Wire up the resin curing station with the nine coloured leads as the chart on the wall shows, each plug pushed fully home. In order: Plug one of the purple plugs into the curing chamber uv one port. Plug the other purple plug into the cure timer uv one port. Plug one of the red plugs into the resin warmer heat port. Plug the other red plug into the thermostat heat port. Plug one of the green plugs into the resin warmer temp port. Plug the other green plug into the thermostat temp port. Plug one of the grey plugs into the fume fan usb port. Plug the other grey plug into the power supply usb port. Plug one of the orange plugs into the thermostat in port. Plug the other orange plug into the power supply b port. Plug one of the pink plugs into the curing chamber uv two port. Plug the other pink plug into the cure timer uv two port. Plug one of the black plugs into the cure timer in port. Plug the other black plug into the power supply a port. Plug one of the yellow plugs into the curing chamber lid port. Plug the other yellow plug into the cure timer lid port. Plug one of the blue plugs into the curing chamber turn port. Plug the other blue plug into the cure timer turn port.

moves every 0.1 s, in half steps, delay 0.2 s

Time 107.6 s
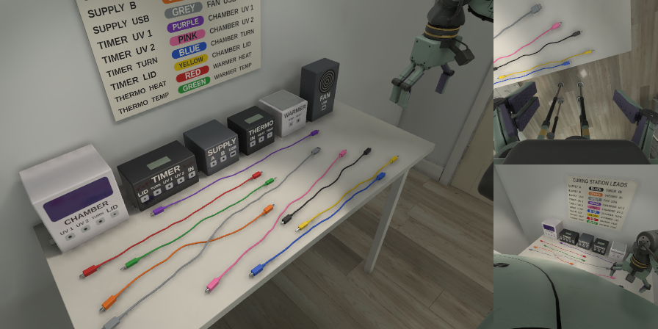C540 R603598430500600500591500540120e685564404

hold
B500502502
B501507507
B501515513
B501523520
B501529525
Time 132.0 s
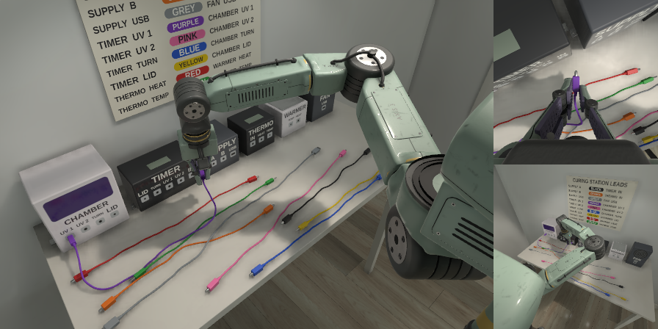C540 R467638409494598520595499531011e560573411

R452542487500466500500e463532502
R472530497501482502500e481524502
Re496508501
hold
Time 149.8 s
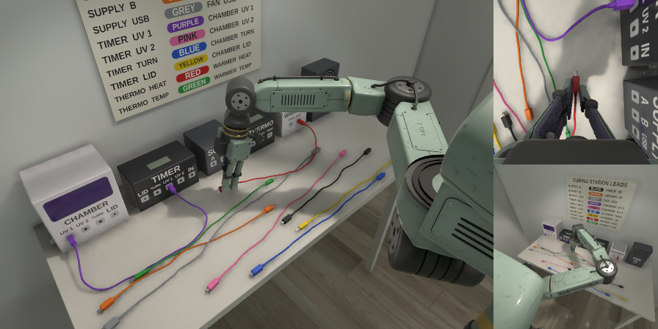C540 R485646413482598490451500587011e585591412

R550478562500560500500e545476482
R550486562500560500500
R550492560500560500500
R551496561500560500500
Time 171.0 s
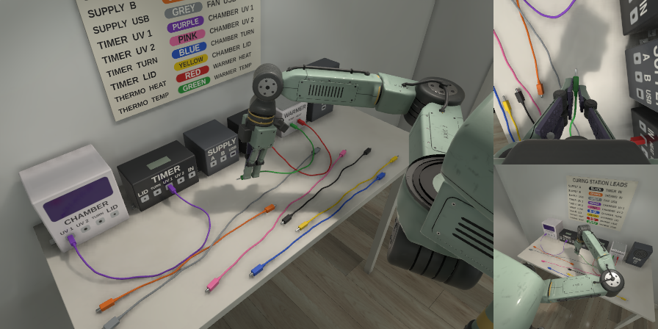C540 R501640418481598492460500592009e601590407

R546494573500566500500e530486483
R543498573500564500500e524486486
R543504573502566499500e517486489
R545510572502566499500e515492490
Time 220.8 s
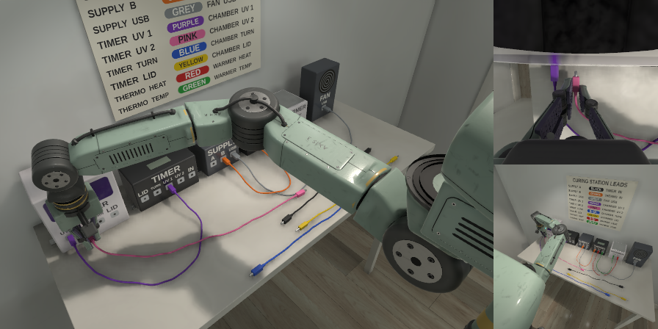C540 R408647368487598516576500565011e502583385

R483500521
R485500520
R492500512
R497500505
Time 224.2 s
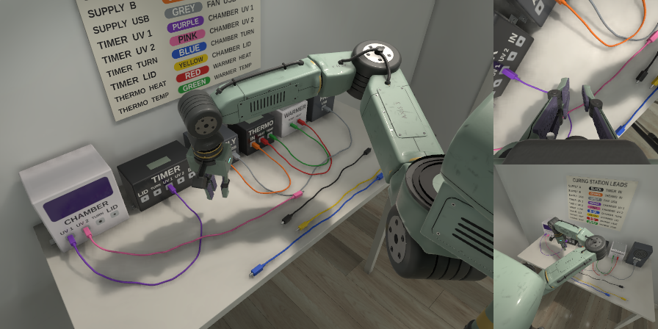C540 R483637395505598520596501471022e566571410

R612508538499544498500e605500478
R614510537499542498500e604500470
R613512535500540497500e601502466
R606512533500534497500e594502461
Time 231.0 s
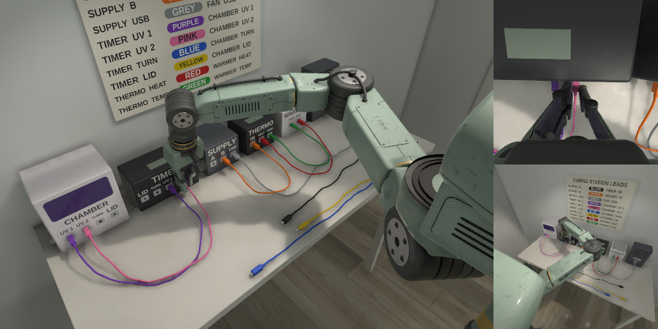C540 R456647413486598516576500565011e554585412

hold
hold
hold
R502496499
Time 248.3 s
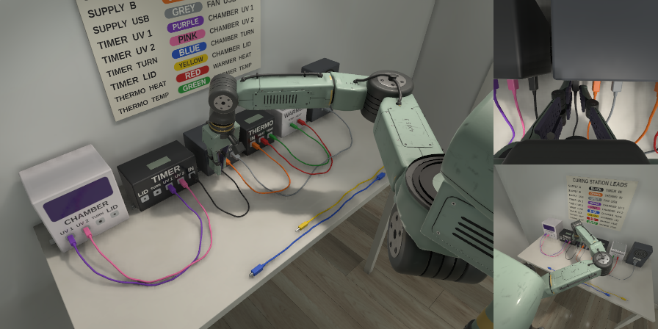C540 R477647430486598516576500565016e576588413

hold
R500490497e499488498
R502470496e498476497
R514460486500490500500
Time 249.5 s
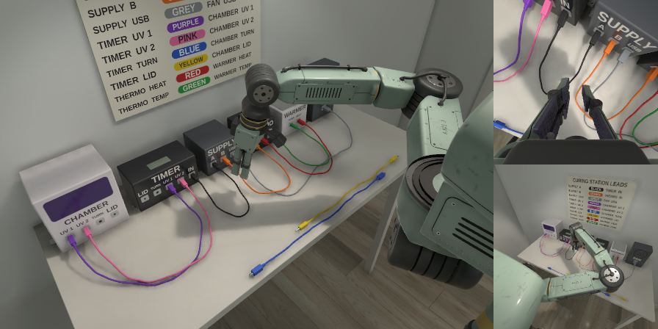C540 R497637413480598507531499595022e597586408

R563504444499442498500e559520471
R565506443499442498500
R562508446499442498500
R562510443499440498500
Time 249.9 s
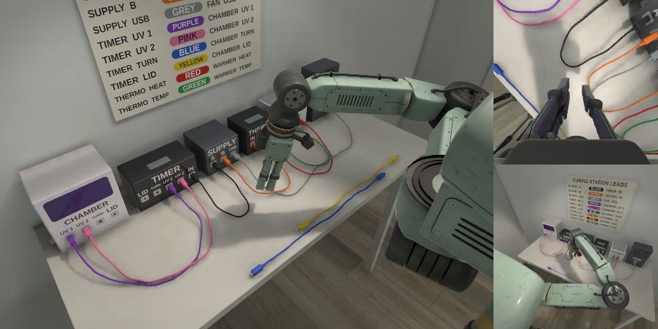C540 R511637401479598499489499599022e612591402

R565512443499442498500e547530465
R563514444499448498500e545530464
R558516448499460498500e544528462
R541514462497476500500e532520469
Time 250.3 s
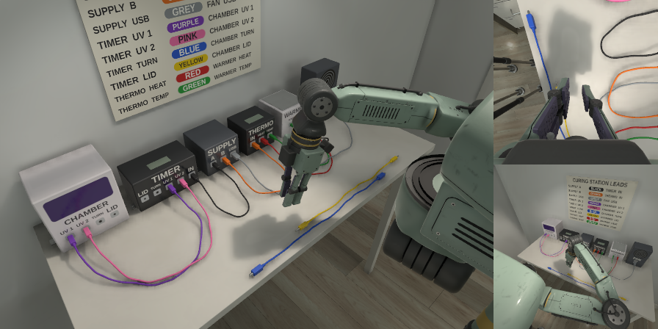C540 R524639389482598490449499586022e623598395

R519506482497490500500
R503502495499496498500
R500500500
hold
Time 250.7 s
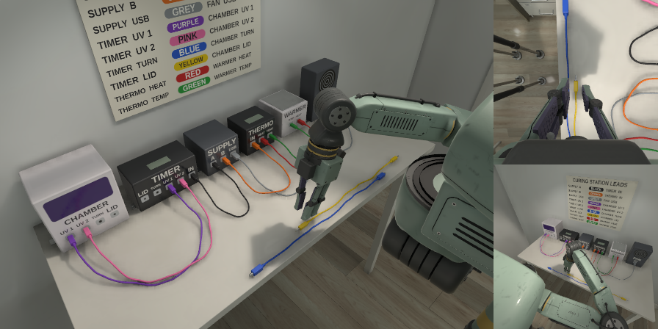C540 R532641383483598487437499577022e630603389

R507516505500500500496
R517546515
R519560518
R512552511
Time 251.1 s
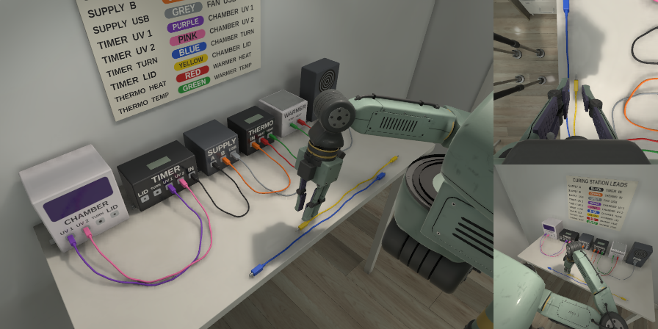C540 R532644383484598487436500577020e630603389

R501534507
R490514510
R487504516
R487500516
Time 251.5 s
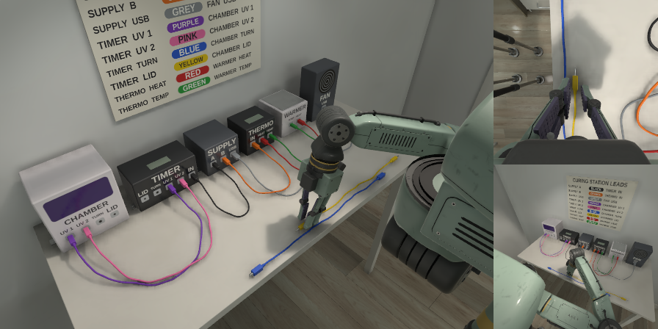C540 R534654386484598487436500577018e633611385

hold
R502502496e503492498
R508506491
R507510492
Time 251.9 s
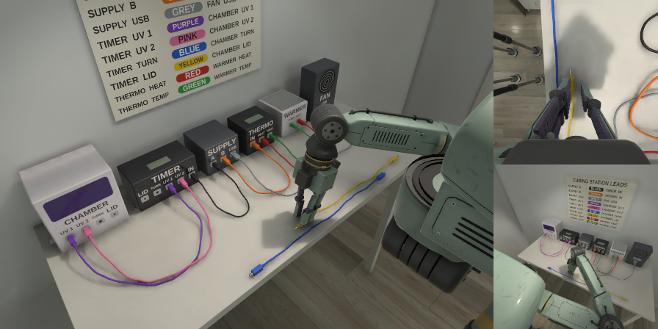C540 R532654388484598487436500577018e630611387

R502512499
R498512501
hold
hold
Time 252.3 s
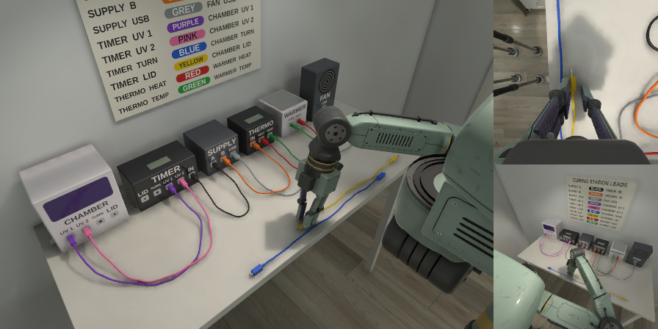C540 R533655387484598487436500577018e632610386

R500506500500500500500
hold
hold
R498504501500500500482
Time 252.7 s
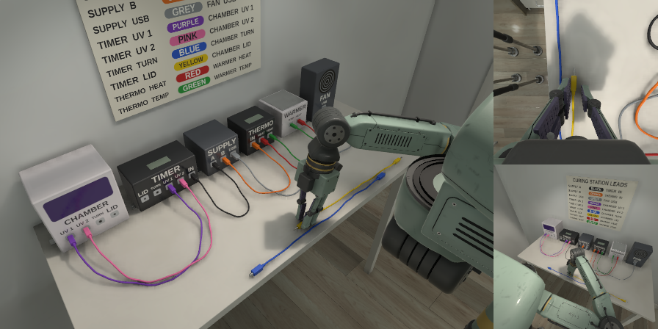C540 R533655387485598487436500577018e631610386

hold
hold
R500504500
R500504500
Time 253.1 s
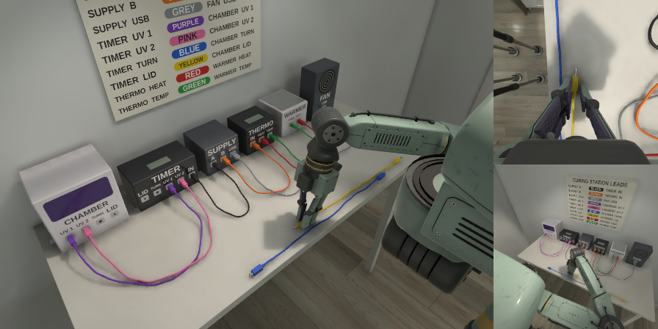C540 R533655387485598486436501577011e631610387

hold
hold
hold
R497498500
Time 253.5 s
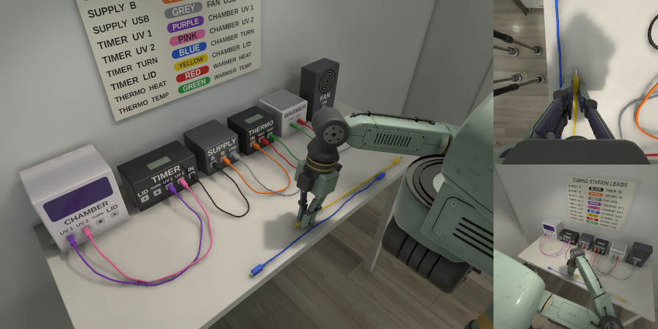C540 R533655387485598487436501577009e631610387

R490474500501504502500
R476446499501510502500
R444438494500524500500
R411446492497538500500e421448571
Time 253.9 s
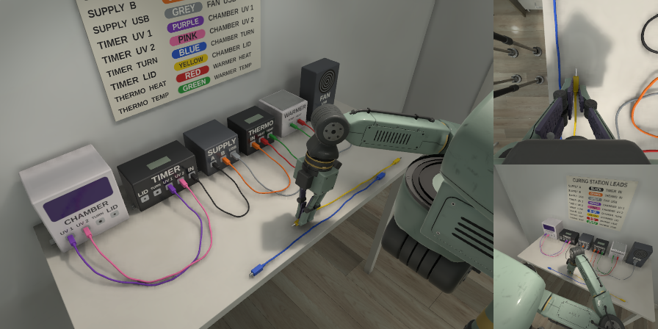C540 R532652387484598488438500578009e631609387

R390460491498544501500e400444577
R382470490501548502500e387448570
R379480486501550502500e379452561
R379486486500550503500e377454547
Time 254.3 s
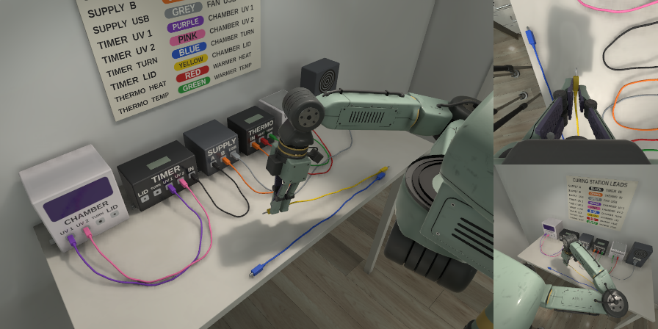C540 R513641385482598492461501592009e615599401

R380490488500550503500e378460536
R380492488500550503500e371458524
R380498488501550502500
R380500488501550502500
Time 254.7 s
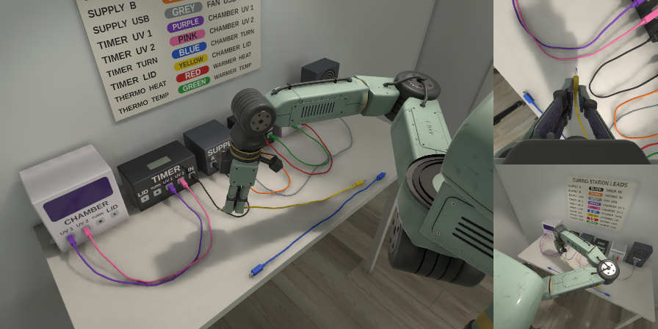C540 R490638383480598498493501600009e588588411

R380502488501550502500
R382504487501550502500e372480484
R380508488501550502500e372484474
R382512490502548503500e380496468
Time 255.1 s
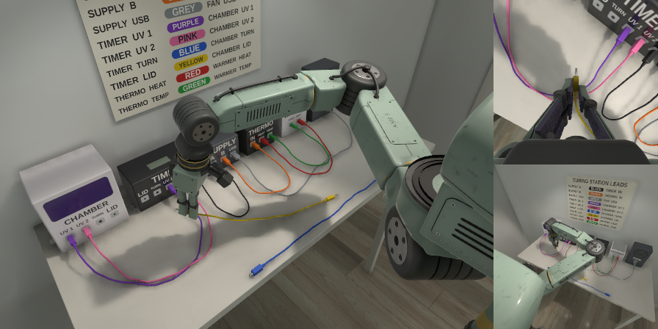C540 R462638380482598506533500594009e559582412

R382518490502548503500e381504460
R387524490501548502500e389510453
R406532498500538503500e409516457
R427538505500526503500
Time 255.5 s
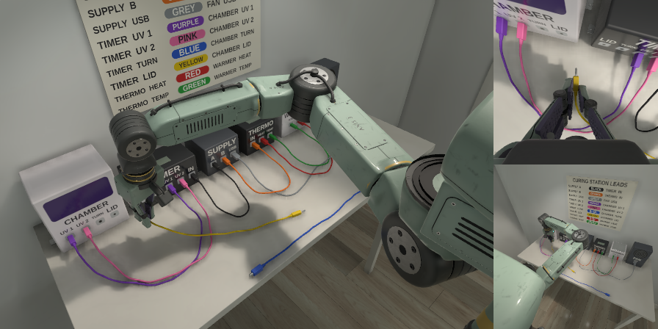C540 R437641377485598513564499577009e532580405

R459528507501514502500
hold
hold
hold
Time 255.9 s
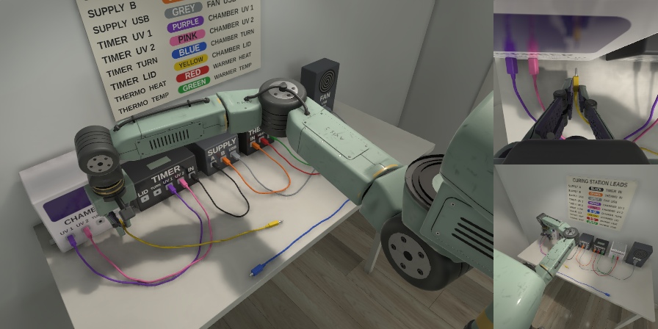C540 R424647377487598516576499565009e517584398

hold
hold
R492500509
R485500517
R485502517501500502500
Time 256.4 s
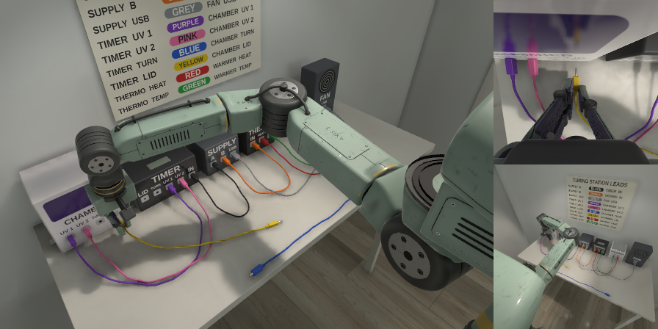C540 R424647377487598516576500565009e517584398

R487502516
R488500517
R485500520
R485502520501500502500
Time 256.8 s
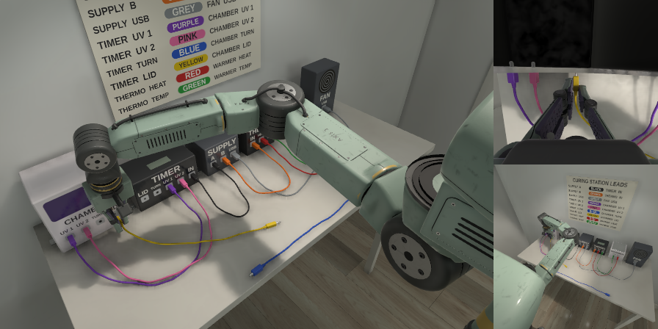C540 R421647380487598516576500565009e516585397

R485502520
R487502518
R492502512
R497502505
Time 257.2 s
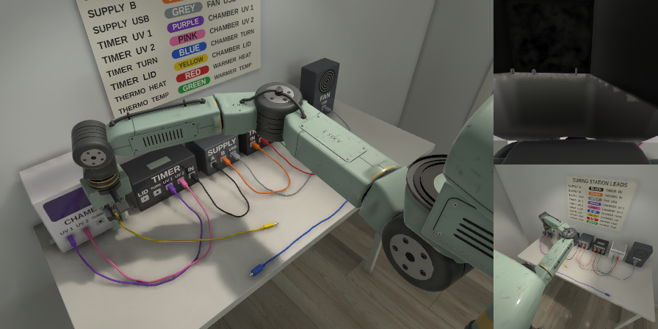C540 R419647382487598515576500565009e514586396

R502502499e505494503
R503502498501500502500e504492502
hold
hold
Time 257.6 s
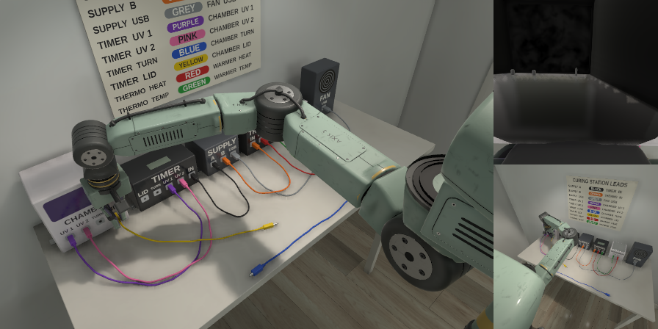C540 R419647382486598516576500565009e515585396

R502500499499502498511
hold
hold
R502500499500500500500
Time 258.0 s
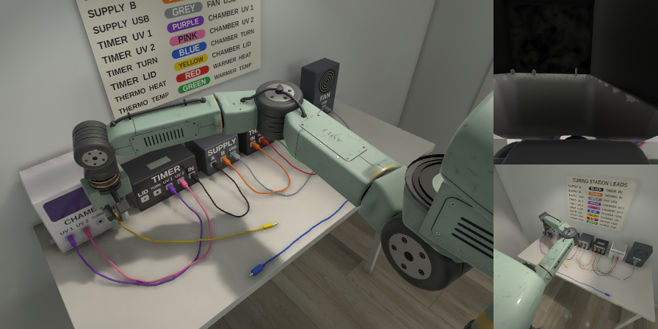C540 R419647382486598516576500565009e515585396

R502498499
R502482499
R509464498500502500500
R538458500500520500500
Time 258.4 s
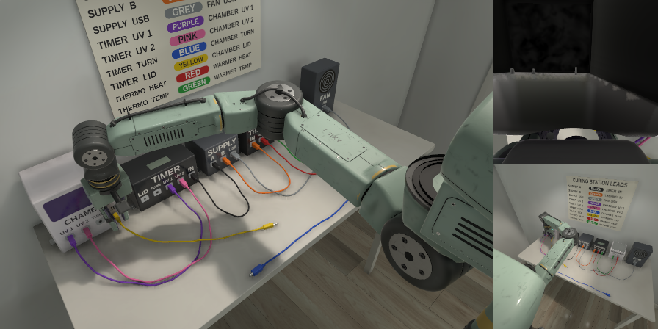C540 R420647382487598516576500565020e515585396

R572464501502540499500e549464523
R596476505502552499500e561464528
R606486508500558497500e567470529
R608492511499562496500e564476526
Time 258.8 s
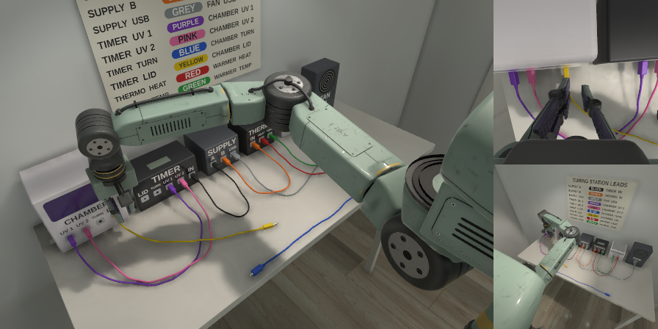C540 R427639382489598518585500553020e520580399

R608494511499564496500e564480523
R604496509499560496500e565482520
R606496510499562496500e568482518
R604496512499562496500e571482515
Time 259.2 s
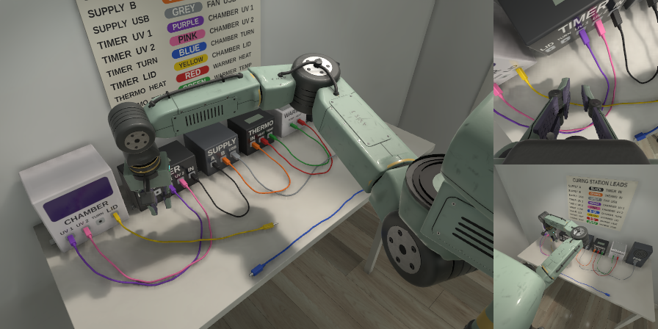C540 R450637384498598521599499512020e535574405

R604498512499562496500e574484513
R601498511498560494500e574486510
R604500512496562495500e582486506
R606500510498562497500
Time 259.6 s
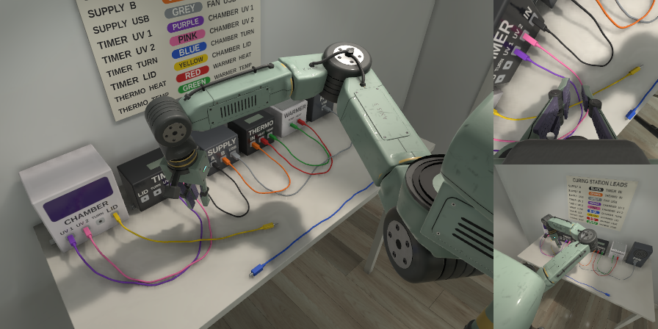C540 R469636386508598519596498473020e550570408

R606500510498562497500
R606502510498562497500
R607504512498560497500
R596504511498546497500e595490481
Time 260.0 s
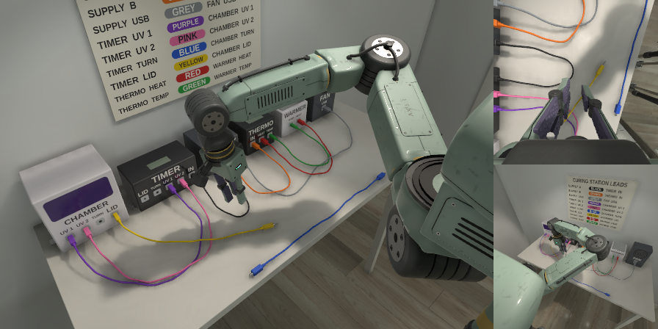C540 R491636388517598512575496434020e569568409

R580504508498530497500
R548504503
R514502502499504498500
hold
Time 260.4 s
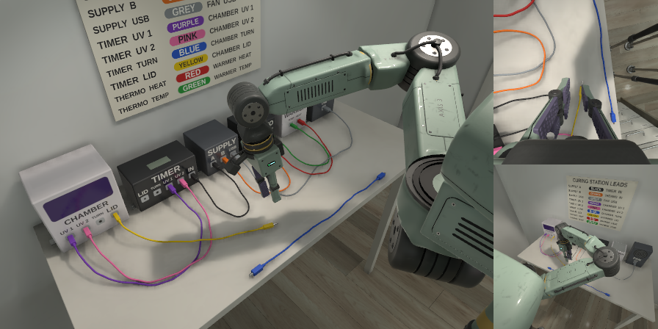C540 R513636390521598504545494411020e590566406

hold
R486520486504490502507
R471540470507480502500
R460552460508474504500
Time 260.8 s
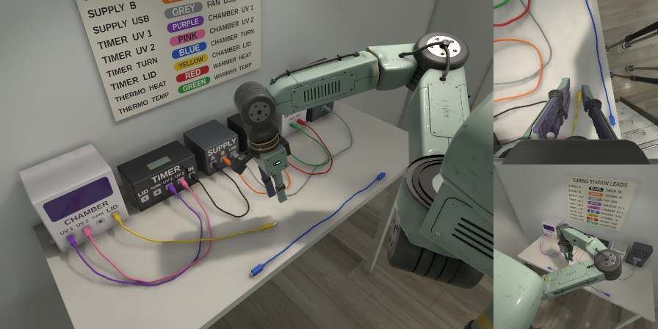C540 R516637391522598502542493409020e591567405

R463552463507476505500
R475550472504482505500e457498507
R485548484502490503500e464468493
R492538493501496502500e476458489
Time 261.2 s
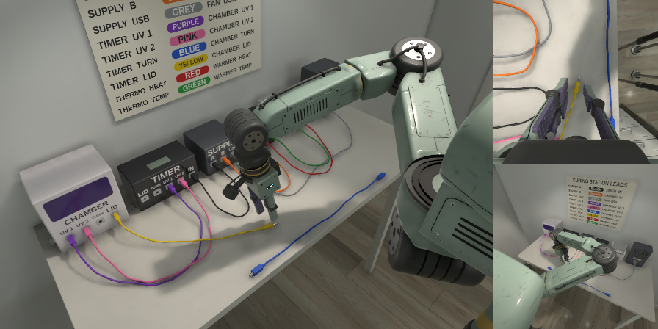C540 R509647384519598511556498417027e581570409

R499526498e483466488
R500512500e494480492
hold
R500506500
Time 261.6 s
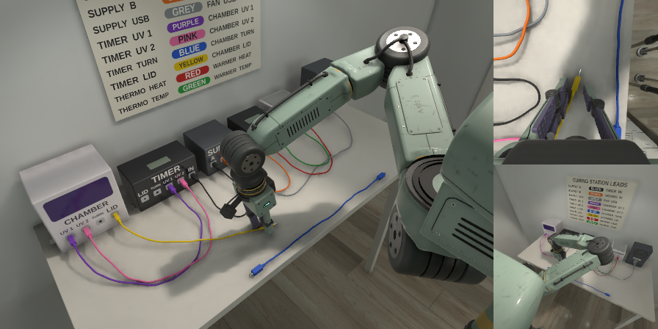C540 R507655382517598513560500420027e575563407

hold
R500504500499500498473
hold
hold
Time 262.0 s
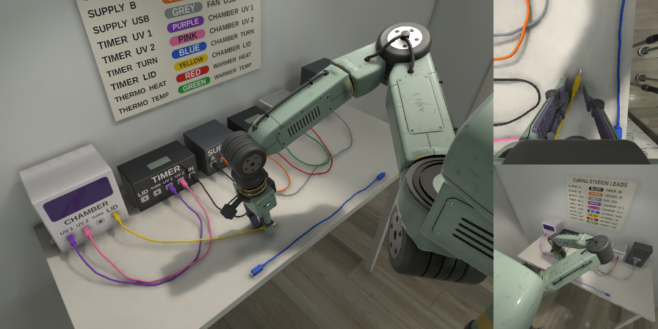C540 R507655382516598513560501420027e575562406

hold
R503504498
hold
hold
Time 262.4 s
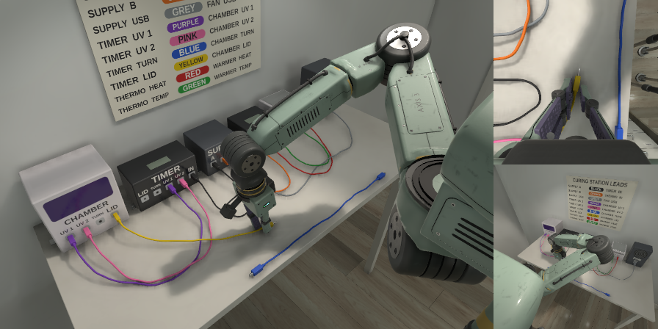C540 R507655382517598513560500420010e575562406

hold
R500498500500498500500
R494470499500494500500e509514505
R480438501500486500500e511534514
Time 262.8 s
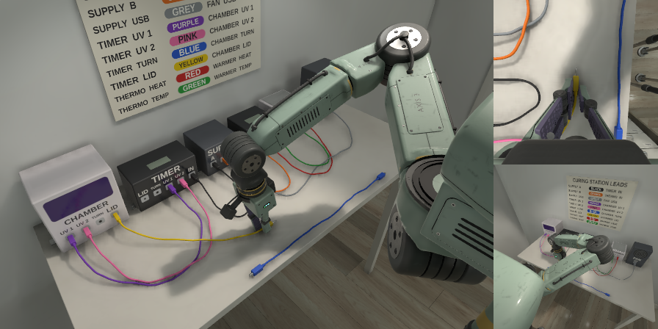C540 R507655382517598513560500420009e574562407

R451430506500466500500e482538517
R422442511499448498500
R406458514500436497500
R406472511502434499500
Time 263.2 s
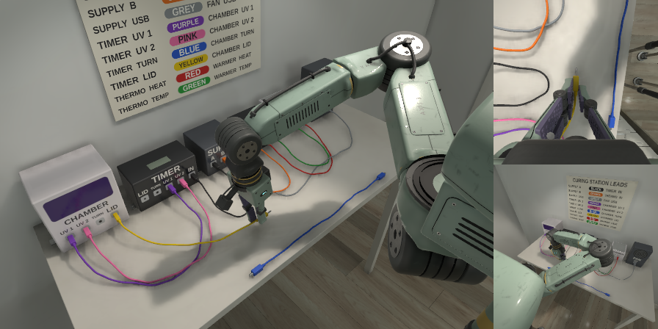C540 R502645382514598514570500428009e575567409

R406482511501434502500
R406490511500436503500e443512499
R406496511500434503500e443512497
R406498511501434502500e446516497
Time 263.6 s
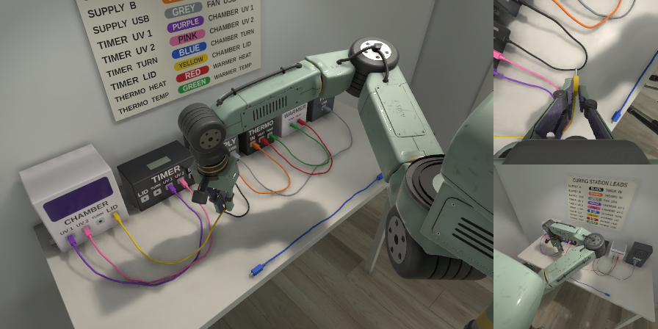C540 R482639384508598519595499468009e560570409

R406504511501434502500e446524497
R408508512500434503500e451526496
R408514512500434503500e449528494
R410522513501436502500e451532493
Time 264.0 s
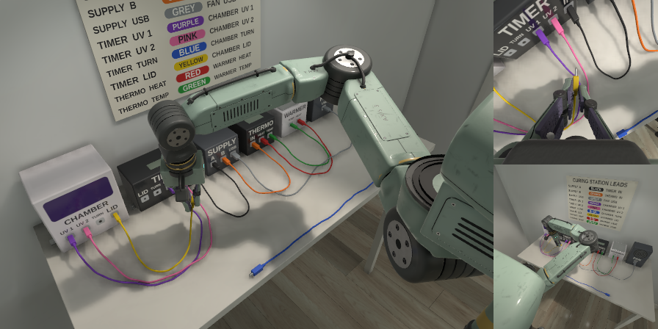C540 R463638386498598520599499515009e547573409

R420536515501446502500e457536494
R437542517500460503500e465534495
R462530513500478503500
hold
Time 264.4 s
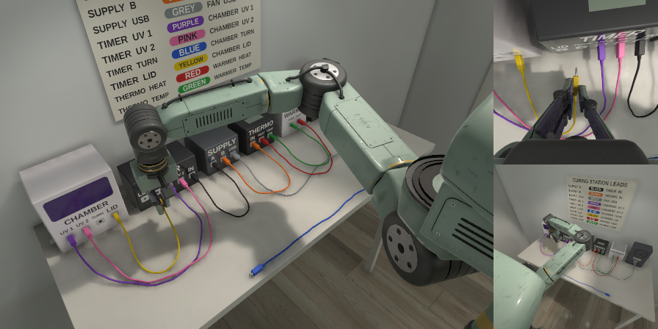C540 R444643389490598517582499557009e536580407

hold
hold
R492500509
R484498518501500502500
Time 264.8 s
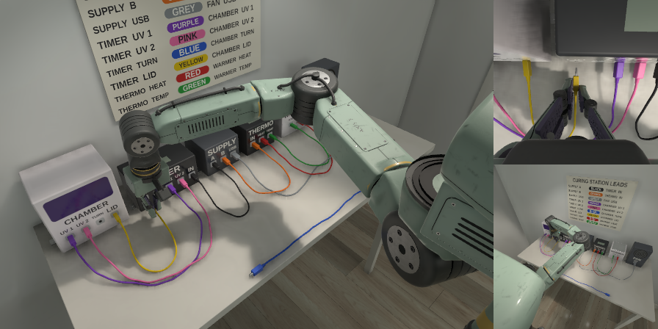C540 R439647391487598516576500565009e534583407

R482500522
R485500520
R485500520501500502500
R483502521
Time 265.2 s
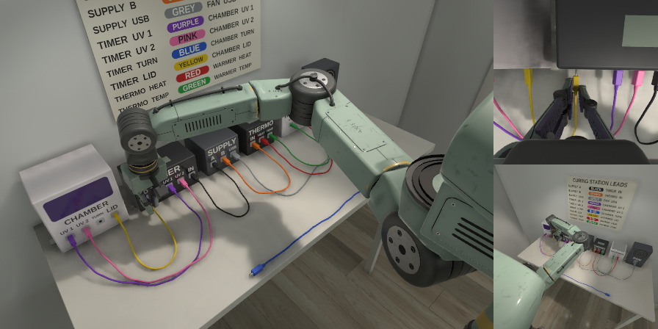C540 R437647393486598516576500565009e533583406

R485502520
R493502511
R498502504
R502500499
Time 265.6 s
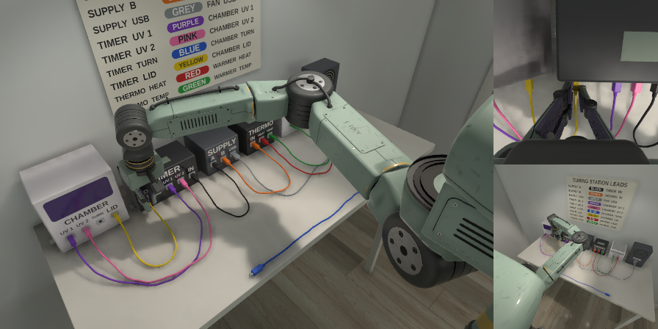C540 R435647395487598515576500565009e531584405

R503500498501500502500
hold
hold
R502500499500502497513
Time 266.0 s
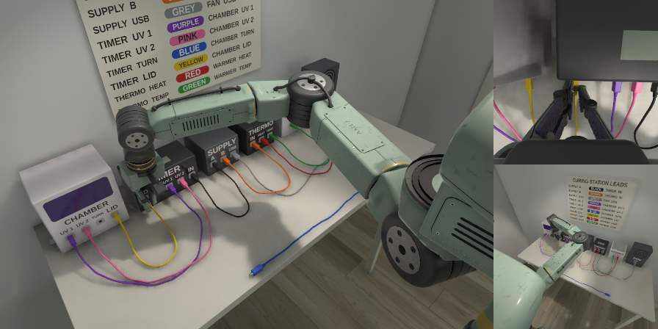C540 R435647395486598516576500565009e532584406

hold
R503500498500500500500
R502500499
hold
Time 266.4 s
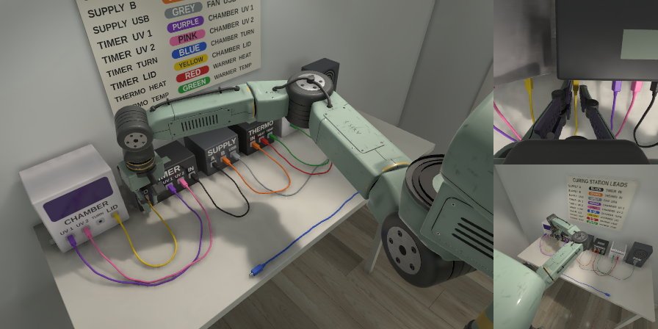C540 R435647395487598516576500565016e531584406

hold
R500490500
R502472499e500482497
R517460486500490500500e517472502
R545462469498472501500e547478514
